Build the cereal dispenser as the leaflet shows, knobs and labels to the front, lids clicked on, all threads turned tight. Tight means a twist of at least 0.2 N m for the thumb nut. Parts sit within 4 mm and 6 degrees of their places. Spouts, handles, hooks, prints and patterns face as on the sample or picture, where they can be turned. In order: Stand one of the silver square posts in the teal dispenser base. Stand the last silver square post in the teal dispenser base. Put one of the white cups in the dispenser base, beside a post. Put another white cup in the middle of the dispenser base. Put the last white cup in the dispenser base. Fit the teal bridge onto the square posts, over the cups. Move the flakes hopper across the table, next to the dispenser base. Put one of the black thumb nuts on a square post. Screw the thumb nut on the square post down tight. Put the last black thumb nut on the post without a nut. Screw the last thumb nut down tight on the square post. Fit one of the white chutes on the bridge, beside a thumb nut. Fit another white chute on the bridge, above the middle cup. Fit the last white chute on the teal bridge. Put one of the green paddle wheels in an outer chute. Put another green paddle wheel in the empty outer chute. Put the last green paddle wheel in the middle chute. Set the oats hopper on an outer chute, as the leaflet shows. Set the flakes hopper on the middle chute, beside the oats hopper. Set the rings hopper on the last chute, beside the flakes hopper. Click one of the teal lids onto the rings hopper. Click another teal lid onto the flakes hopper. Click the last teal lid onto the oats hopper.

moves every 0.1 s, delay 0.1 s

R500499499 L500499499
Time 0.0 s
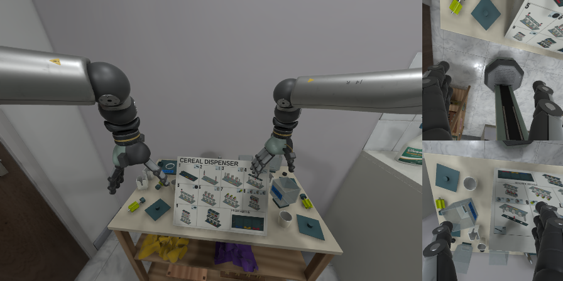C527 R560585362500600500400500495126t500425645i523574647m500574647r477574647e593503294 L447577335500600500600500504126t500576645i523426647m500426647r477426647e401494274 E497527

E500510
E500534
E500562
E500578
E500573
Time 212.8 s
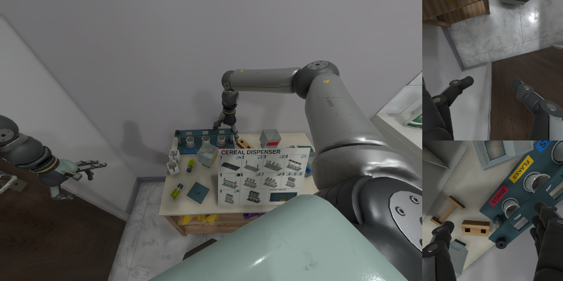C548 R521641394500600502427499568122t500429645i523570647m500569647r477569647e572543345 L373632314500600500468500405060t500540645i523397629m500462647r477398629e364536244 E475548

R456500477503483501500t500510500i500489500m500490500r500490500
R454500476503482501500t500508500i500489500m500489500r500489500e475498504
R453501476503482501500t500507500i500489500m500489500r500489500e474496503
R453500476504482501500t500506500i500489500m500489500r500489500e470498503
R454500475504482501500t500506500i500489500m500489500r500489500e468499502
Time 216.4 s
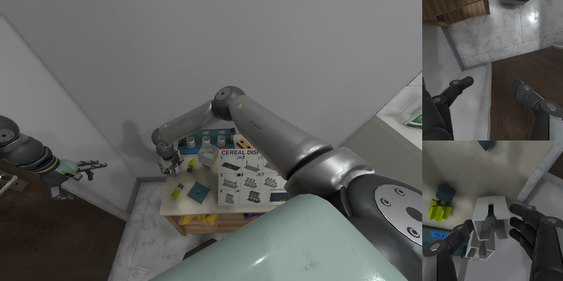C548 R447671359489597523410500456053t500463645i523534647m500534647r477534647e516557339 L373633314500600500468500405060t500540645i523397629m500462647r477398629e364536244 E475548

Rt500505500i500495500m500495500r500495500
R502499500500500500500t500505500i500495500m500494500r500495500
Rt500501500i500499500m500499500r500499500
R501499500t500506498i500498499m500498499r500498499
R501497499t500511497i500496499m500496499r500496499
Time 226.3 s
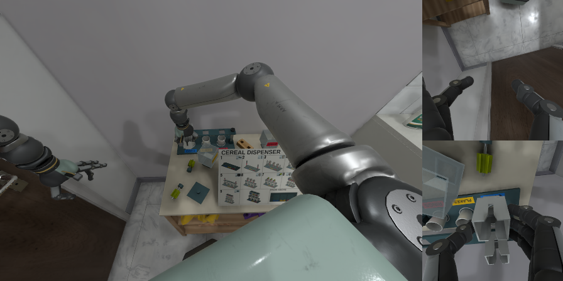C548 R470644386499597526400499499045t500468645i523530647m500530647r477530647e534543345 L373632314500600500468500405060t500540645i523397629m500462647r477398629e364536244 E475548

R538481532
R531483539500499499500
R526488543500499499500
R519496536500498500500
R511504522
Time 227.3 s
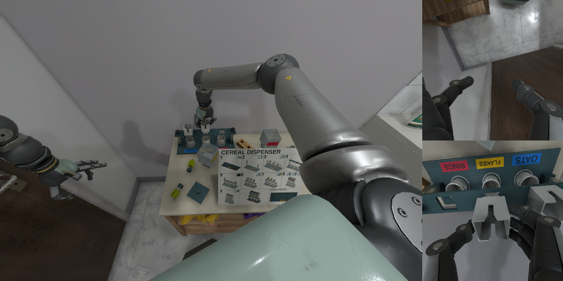C548 R493637411499597525400500495045t500468645i523530647m500530647r477530647e546540347 L373632314500600500468500405060t500540645i523397629m500462647r477398629e364536244 E475548

hold
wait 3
R500503499
R500507499
R501511499501500500500
R501512499
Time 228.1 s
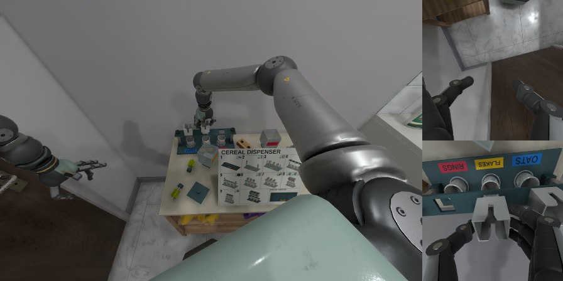C548 R492639411499597526400500495045t500468645i523530647m500530647r477530647e546541347 L373632314500600500468500405060t500540645i523397629m500462647r477398629e364536244 E475548

R502511499
R501509499
R501505499
hold
hold
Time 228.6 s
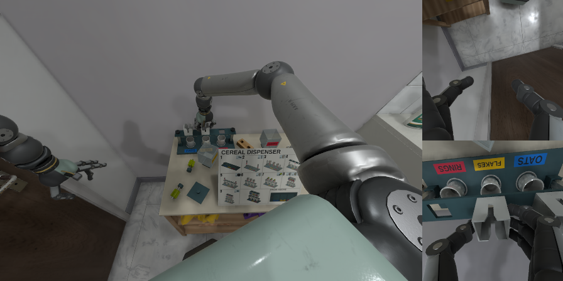C548 R492644411499596526400500495045t500468645i523530647m500530647r477530647e545544347 L373632314500600500468500405060t500540645i523397629m500462647r477398629e364536244 E475548

Rt500510498i500494499m500494499r500494499
Rt500503500i500498500m500498500r500498500
Rt500499500i500501500m500501500r500501500
hold
Rt500499500i500501500m500501500r500501500
Ri500501500m500501500r500501500
Rt500497500i500503500m500503500r500503500
Rt500494500i500506500m500506500r500506500
Rt500494500
Rt500496500
Rt500499500
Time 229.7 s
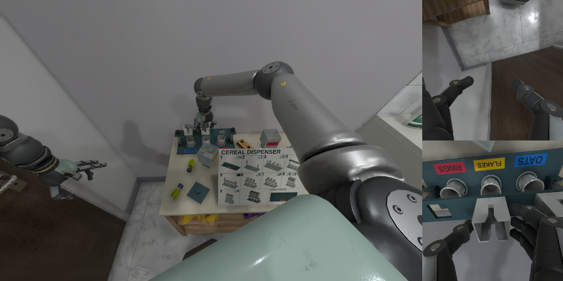C548 R492644411499596526400500495056t500462645i523536647m500536647r477536647e545544347 L373632314500600500468500405060t500540645i523397629m500462647r477398629e364536244 E475548

hold
R501498499
R501492499
R502484499e497490499
R509475497
R519472494499499500500t500499500i500502500m500502500r500502500
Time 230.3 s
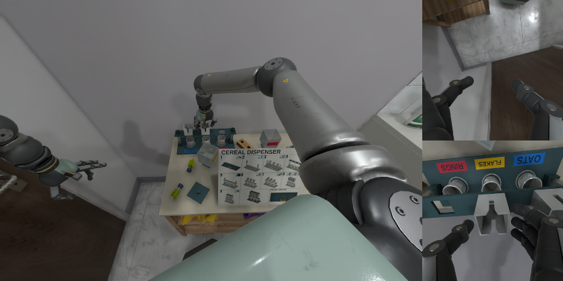C548 R493640411499596526400500495059t500460645i523537647m500537647r477537647e546542347 L373632314500600500468500405060t500540645i523397629m500462647r477398629e364536244 E475548

R535480492498498499500t500497500i500503500m500503500r500503500
R549492491497498499500i500503500m500503500r500503500
R555498491496498500500
R556500490496498500500
R555500490497497499500
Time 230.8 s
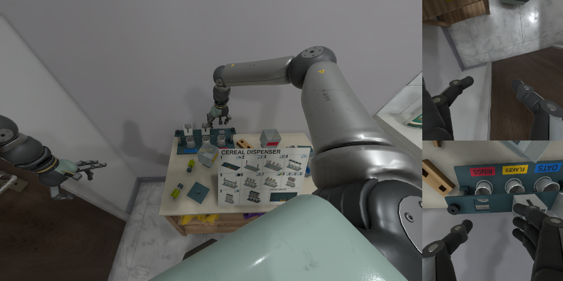C548 R515633407498598522400500492064t500458645i523540647m500540647r477540647e565535345 L373632314500600500468500405060t500540645i523397629m500462647r477398629e364536244 E475548

R554499490497497499500
R554498490497498499500
R553499490496498499500
R554499490496497499500
R555499490497497499500
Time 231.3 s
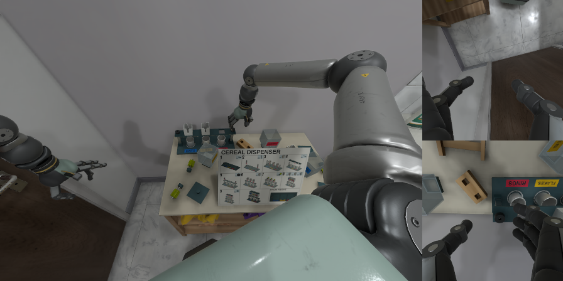C548 R544633401499599516401501487064t500458645i523540647m500540647r477540647e588536338 L373632314500600500468500405060t500540645i523397629m500462647r477398629e364536244 E475548

R554499491497498499500e532512483
R554500490497498499500
R554501490497498499500
R554501491497497499500
R553502491497497499500
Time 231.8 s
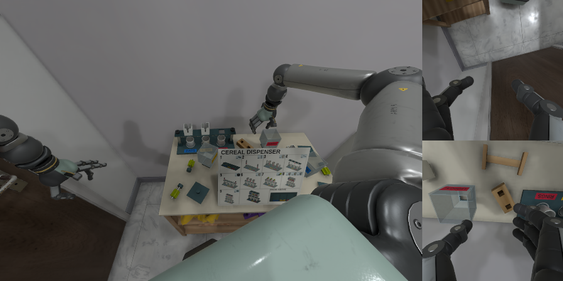C548 R573633396499599511402501482065t500458645i523540647m500540647r477540647e606540327 L373632314500600500468500405060t500540645i523397629m500462647r477398629e363536244 E475548

R553504490497498499500
R552507490497498500500
R552510490497497500500
R552513491497497499500
R550517491497498499500
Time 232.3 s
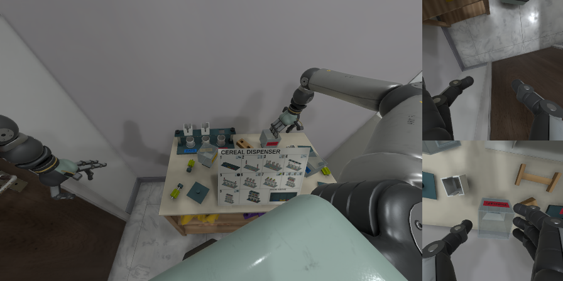C548 R602638391499600505403500477065t500458645i523540647m500540647r477540647e616545318 L373632314500600500468500405060t500540645i523397629m500462647r477398629e363536244 E475548

R546523491497498499500
R543529492498498499500
R532535494499498499500e493516508
R523538495499499499500e490521510
R512531496e491516509
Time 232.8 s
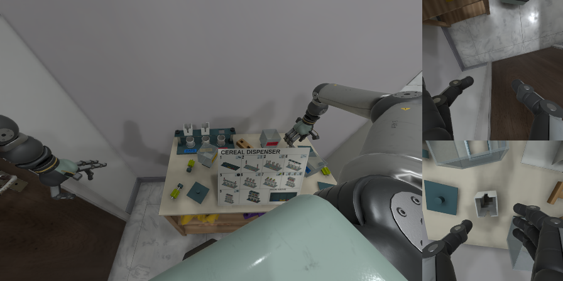C548 R624654387499600500404499473065t500458645i523540647m500540647r477540647e615551319 L373632314500600500468500405060t500540645i523397629m500462647r477398629e363536244 E475548

R504520498
R500508499
hold
hold
hold
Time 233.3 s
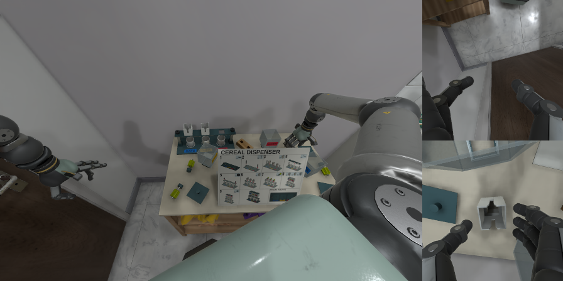C548 R626662387500600500404500473065t500458645i523540647m500540647r477540647e613556321 L373632314500600500468500405060t500540645i523397629m500462647r477398629e363536244 E475548

hold
hold
R499498498
R498497498
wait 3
R500503499
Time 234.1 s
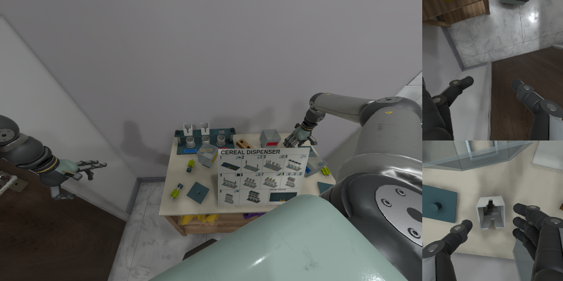C548 R626662387500600500404500473065t500458645i523540647m500540647r477540647e613555321 L373632314500600500468500405060t500540645i523397629m500462647r477398629e363536244 E475548

R500507499t500502500i500498500m500498500r500498500
R499512499t500505500i500495500m500495500r500495500
R499515498
R500513498500500501500t500505500i500495500m500495500r500495500
R500508499t500505500i500495500m500495500r500495500
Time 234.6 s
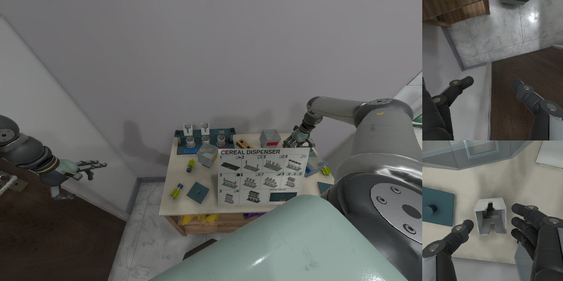C548 R626667387500600500404500473058t500461645i523537647m500537647r477537647e611558323 L373632314500600500468500405060t500540645i523397629m500462647r477398629e363536244 E475548

R500503499t500505500i500495500m500495500r500495500
R500500498t500505500i500495500m500495500r500495500
Rt500505500i500495500m500495500r500495500
Rt500501500i500495500m500495500r500495500
Rt500503500i500499500m500499500r500499500
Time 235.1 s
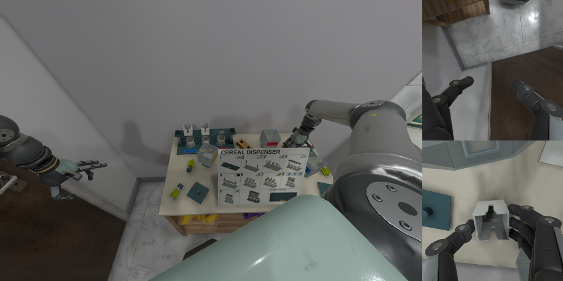C548 R626670387499600499404499473047t500466645i523531647m500531647r477531647e610560324 L373632314500600500468500405060t500540645i523397629m500462647r477398629e363536244 E475548

Rt500508498i500497499m500497499r500497499
R500498499t500514497i500495499m500495499r500495499
R500492499t500515496i500494498m500494498r500494498
R499483499i500493498m500493498r500493498
R498469498i500492498
R497457499m500492499r500492499
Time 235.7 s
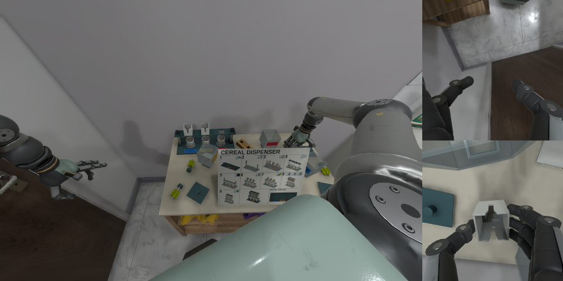C548 R626665387499600499404499473045t500468645i523530646m500530646r477530646e611558322 L373632314500600500468500405060t500540645i523397629m500462647r477398629e363536244 E475548

R493450501
R487449503
R478452507500501500500
R471458510500502500500
R462465514500503499500
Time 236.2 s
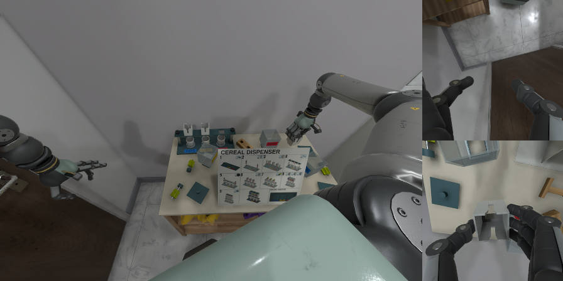C548 R619640390499600500403499474045t500468645i523530646m500530647r477530647e616550319 L373632314500600500468500405060t500540645i523397629m500462647r477398629e363536244 E475548

R457474515499503499500e481486518
R453483516499503500500
R452490517500503500500
R451497517500503500500e468493524
R450499517500503500500e465493524
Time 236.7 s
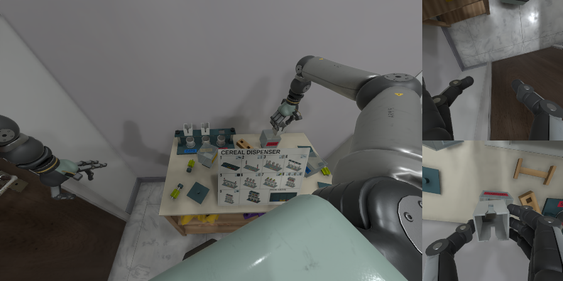C548 R595630399500600500402500480045t500468645i523530646m500530647r477530647e607544327 L373632314500600500468500405060t500540645i523397629m500462647r477398629e364536244 E475548

R450499516500503501500e465497522
R449500514500503501500e463499521
R449499513501503500500
R448499511500503500500
R448498509500503500500e458497516
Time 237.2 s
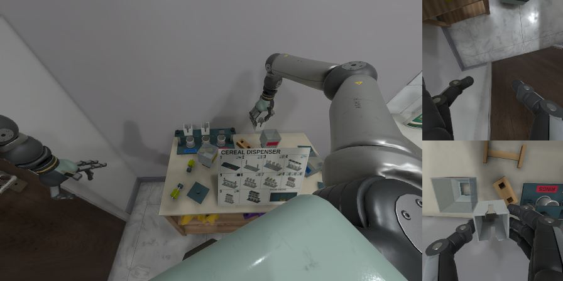C548 R568630409499600500401499486045t500468645i523530646m500530647r477530647e589541338 L373632314500600500468500405060t500540645i523397629m500462647r477398629e364536244 E475548

R448498507500503500500e457498514
R447496505501503500500e457501512
R447497502501503500500e457503510
R448497500501503500500e459500507
R448499498500503500500e457499505
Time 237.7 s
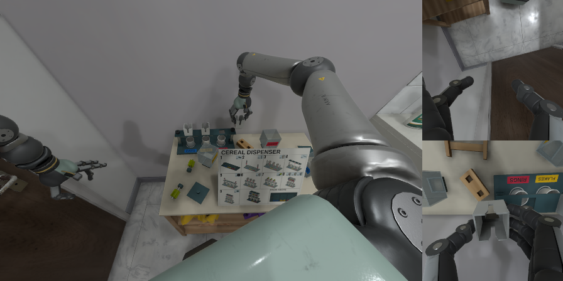C548 R539630413500600499400500491045t500468645i523530646m500530647r477530647e569541345 L373632314500600500468500405060t500540645i523397629m500462647r477398629e364536244 E475548

R452505498500503500500e455505504
R458510499
R473515499500501501500
R487513499
R497507498
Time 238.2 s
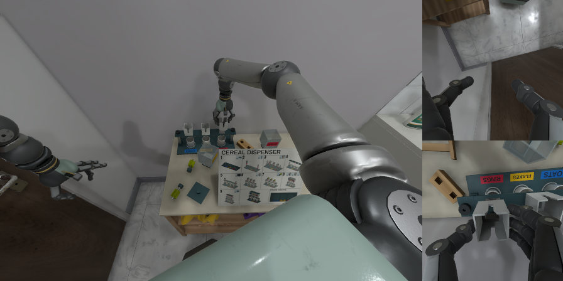C548 R519635413500600499400500495045t500468645i523530646m500530647r477530647e550544347 L373632314500600500468500405060t500540645i523397629m500462647r477398629e364536244 E475548

R501502498
hold
hold
hold
hold
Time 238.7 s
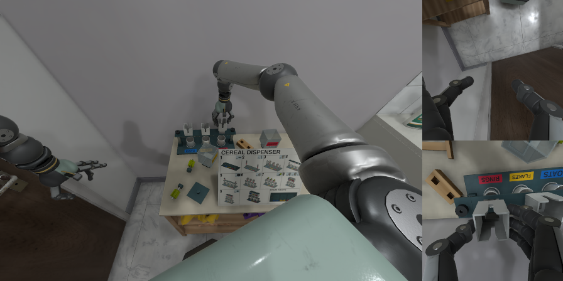C548 R518636413499600499400499495045t500468645i523530646m500530647r477530647e548545347 L373632314500600500468500405060t500540645i523397629m500462647r477398629e364536244 E475548

R502499497
hold
R502499497
hold
hold
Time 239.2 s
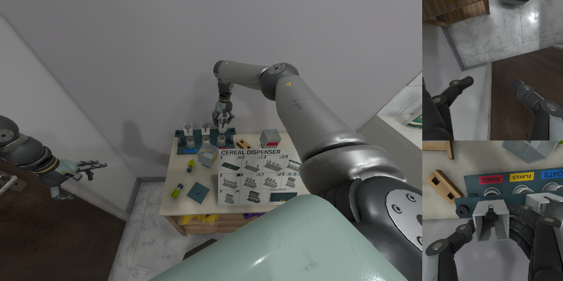C548 R518636413499600499400499495045t500468645i523530646m500530647r477530647e549545347 L373632314500600500468500405060t500540645i523397629m500462647r477398629e364536244 E475548

hold
R501503498
R501508499501500501500
R501511498
R502512498500500501500
R502512498
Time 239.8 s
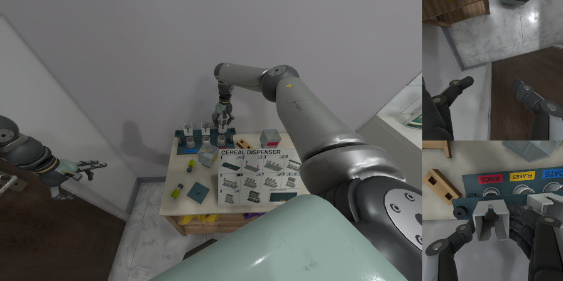C548 R518639413498600500400498495045t500468645i523530646m500530647r477530647e550547347 L373632314500600500468500405060t500540645i523397629m500462647r477398629e364536244 E475548

R501510498
hold
hold
R501500498
hold
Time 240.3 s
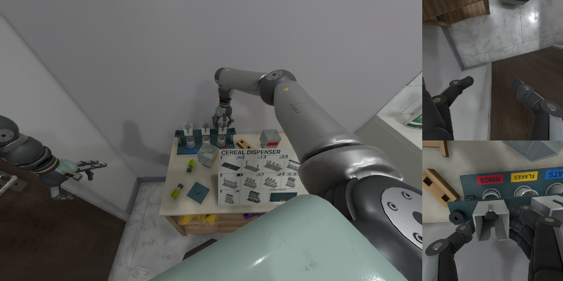C548 R518644413498600500400498495045t500468645i523530646m500530647r477530647e550550347 L373632314500600500468500405060t500540645i523397629m500462647r477398629e364536244 E475548

Rt500510498i500495499m500494498r500494498
Rt500503500i500498500m500498500r500498500
Rt500499500i500501500m500501500r500501500
hold
Rt500499500i500501500m500501500r500501500
Ri500501500m500501500r500501500
Rt500497500i500503500m500503500r500503500
Rt500494500i500506500m500506500r500507500
Rt500494500r500506500
Rt500497500
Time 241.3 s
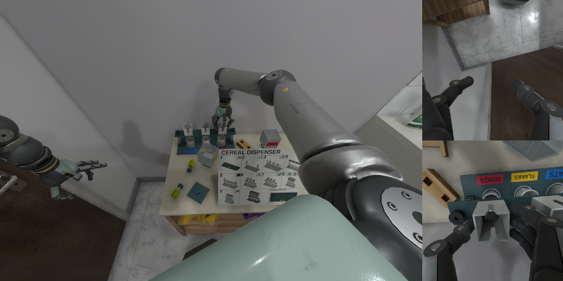C548 R518644413498600500400498495055t500463645i523535647m500535647r477535647e549550347 L373632314500600500468500405060t500540645i523397629m500462647r477398629e364536244 E475548

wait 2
R501498498
R501492498
R502484497500501500500
R510476496500505500500
R522472494500511500500
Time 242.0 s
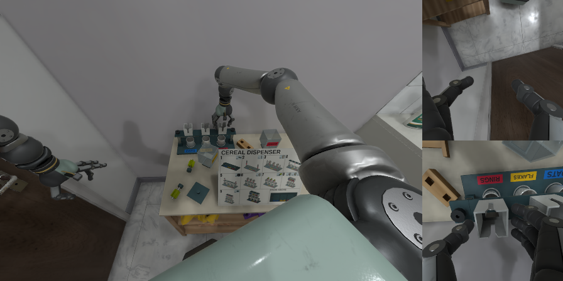C548 R518641413498600500400498496059t500461645i523537647m500537647r477538647e550548347 L373632314500600500468500405060t500540645i523397629m500462647r477398629e364536244 E475548

R537481490500520499500
R548492488500527499500e541492495
R552498488499529499500e542492492
R547499488499526499500
R534499491500519499500
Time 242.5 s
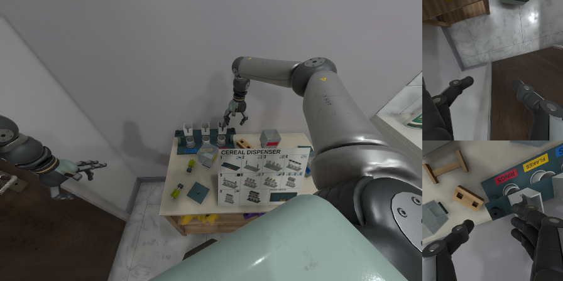C548 R538633408499600500406499534059t500461645i523537647m500537647r477538647e572541344 L373632314500600500468500405060t500540645i523397629m500462647r477398629e364536244 E475548

R522499494500513500500
R510499496500506500500
hold
hold
hold
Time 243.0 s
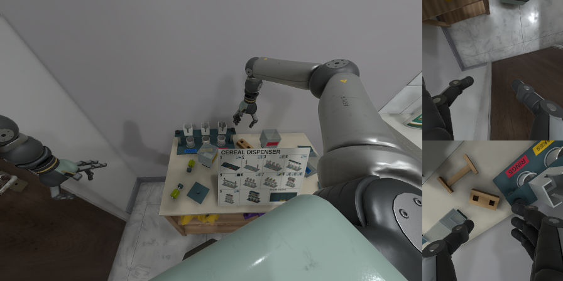C548 R549633406500600500415500553059t500461645i523537647m500537647r477538647e581541342 L373632314500600500468500405060t500540645i523397629m500462647r477398629e364536244 E475548

hold
hold
hold
R499499499
hold
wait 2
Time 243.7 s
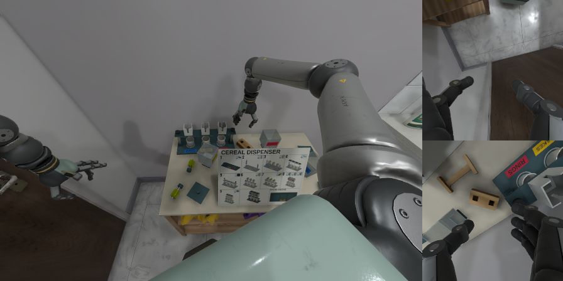C548 R549633406500600500415500552059t500461645i523537647m500537647r477538647e581541342 L373632314500600500468500405060t500540645i523397629m500462647r477398629e364536244 E475548

B499496496
B496486484
B491471468
R507501500 B486458454
B483450444
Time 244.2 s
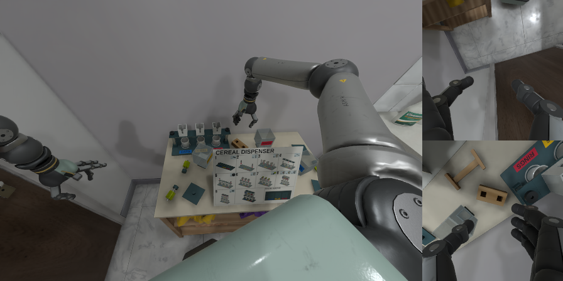C548 R550632406501600500415501552059t500461645i523538647m500537647r477538647e584541342 L374633314501600500468500405060t500540645i523397629m500462647r477398629e367536244 E475548

B482447441
B483450445
B486459454
B491473468
R492496496500500499500 B496488484
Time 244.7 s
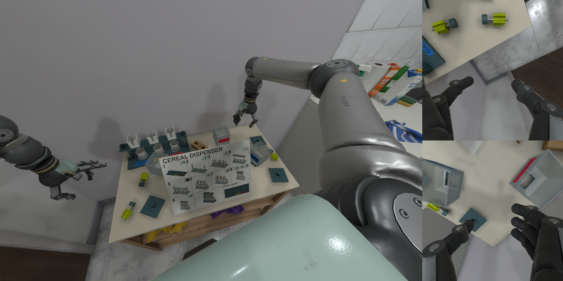C548 R548633405499600500415499553059t500461645i523538647m500537647r477538647e578541341 L372631313499600499468499405060t500540645i523397629m500462647r477398629e361536243 E475548

hold
hold
R500499499
hold
hold
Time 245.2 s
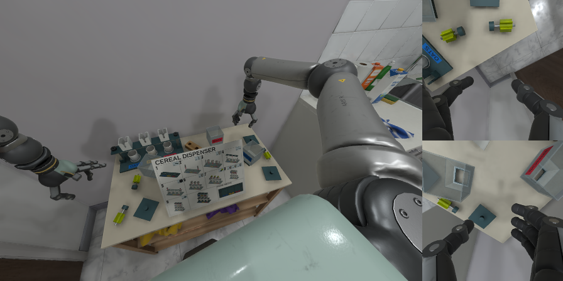C548 R549632406500600500415500552059t500461645i523538647m500537647r477538647e582541342 L373633314501600500468500405060t500540645i523397629m500462647r477398629e365536244 E475548

hold
hold
hold
hold
hold
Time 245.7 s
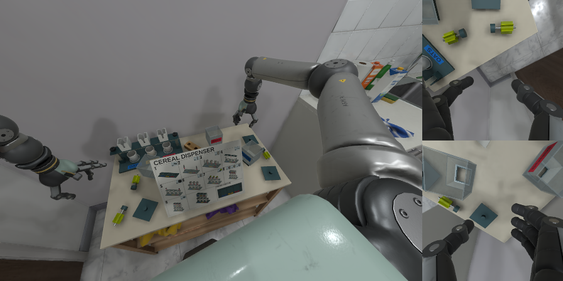C548 R549633406500600500415500553059t500461645i523538647m500537647r477538647e580541342 L373632314500600500468500405060t500540645i523397629m500462647r477398629e364536244 E475548

Rt500496501i500507501m500504501r500507501
Rt500485503i500527501m500515502r500526501
Rt500473503i500549492m500527502r500541496
Rt500469500i500547488m500531499r500555482
Ri500534486m500523497
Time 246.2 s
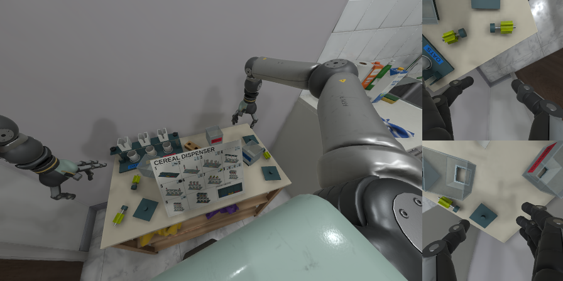C548 R549633406500600500415500553085t500449648i523562648m500551649r477561648e580541342 L373632314500600500468500405060t500540645i523397629m500462647r477398629e364536244 E475548

Rt500486496i500519489r500522487
Rr500509493
Rt500496498i500507495
Rt500499499i500505496m500499500
R504502497500502501500t500504500m500495500
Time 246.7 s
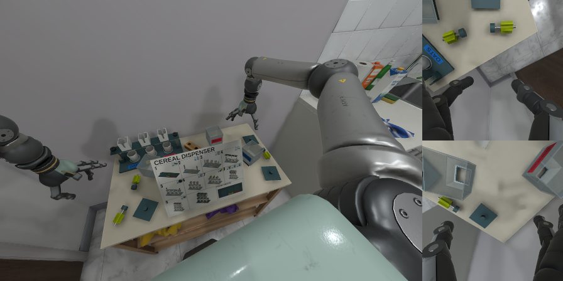C548 R549633406500600500415500553126t500426645i523599632m500574646r477601630e580541342 L373632314500600500468500405060t500540645i523397629m500462647r477398629e364536244 E475548

R510506495500504502500t500508500m500492500
R520514490499509503500t500510500m500490500
R529521486498513504500t500509500
R536527484498516505500t500502501i500499501m500495502r500499501
R538528483497517506500t500496500i500501500m500500499r500501500
